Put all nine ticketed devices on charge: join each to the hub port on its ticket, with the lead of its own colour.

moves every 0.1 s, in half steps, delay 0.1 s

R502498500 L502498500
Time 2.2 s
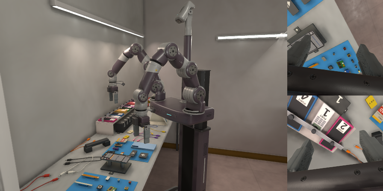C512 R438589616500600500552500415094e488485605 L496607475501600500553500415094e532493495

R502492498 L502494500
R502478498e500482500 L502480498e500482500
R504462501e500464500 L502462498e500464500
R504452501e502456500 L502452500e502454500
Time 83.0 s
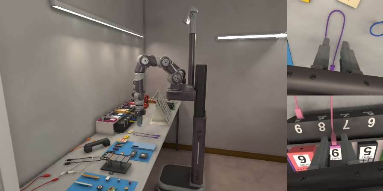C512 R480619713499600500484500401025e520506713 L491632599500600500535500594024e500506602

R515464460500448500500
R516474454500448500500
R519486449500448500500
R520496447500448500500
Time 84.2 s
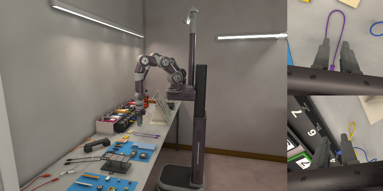C512 R491617681500600500586500449025e526501693 L491632599500600500535500594024e500506602

R519520451500448500500
R518522453498448502500
R518524453498448502500
R518522453500450500500
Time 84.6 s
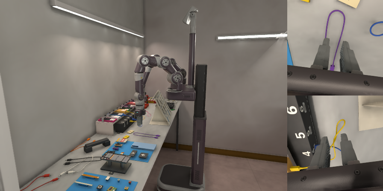C512 R494623670500600500599500487025e527505685 L491632599500600500535500594024e500506602

R518522453500450500500
R519522451498448500500
R519524451498448500500
R516522452500448502500
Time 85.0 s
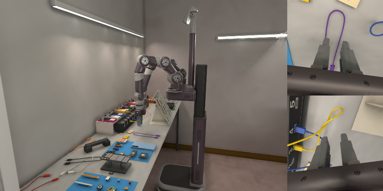C512 R498628659501600500597499526025e528510677 L491632599500600500535500594024e500506602

R518522453500448502500
R519522451498448500500
R519522451498448500500
R519520451500450500500
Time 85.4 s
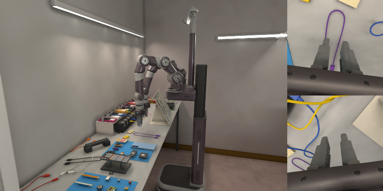C512 R501633648501600500579499562025e530515670 L491632599500600500535500594024e500506602

R519518451500450502500
R518516453498450502500
R518512457498454500500
R516508465500462500500
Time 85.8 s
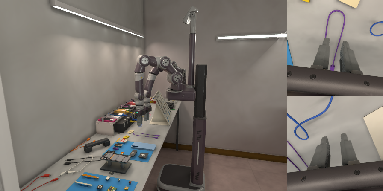C512 R505638638500600500550500587025e533521663 L491632599500600500535500594024e500506602

R510504473500474500500
R507502485498486500500
hold
R502498500
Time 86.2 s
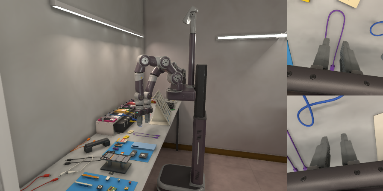C512 R507639632501600500534500594025e535524659 L491632599500600500535500594024e500506602

R502498500500500500500
hold
hold
B498503500
